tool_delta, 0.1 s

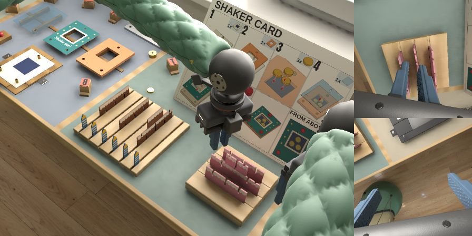R 237 620 364, 0 100 0, 61 0 -79, 110. L 132 776 656, 0 100 1, 89 -1 45, 16. Camera 903, 4 73 68, 100 -5 0

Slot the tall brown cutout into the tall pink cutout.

R500500500500500500500 L524488501500500518500
